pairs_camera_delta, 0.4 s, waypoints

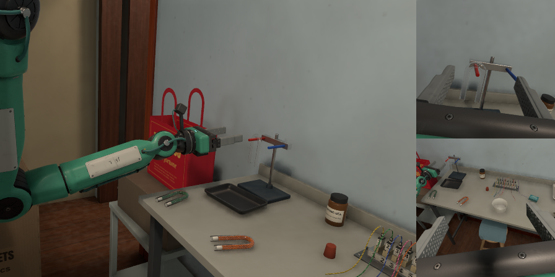R -56 -127 142, 49 25 84, 85 9 -52, 110. L 62 -12 1008, 89 -15 43, 45 25 -86, 84. Camera 1322, 9 -96 -26

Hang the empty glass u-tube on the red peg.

done
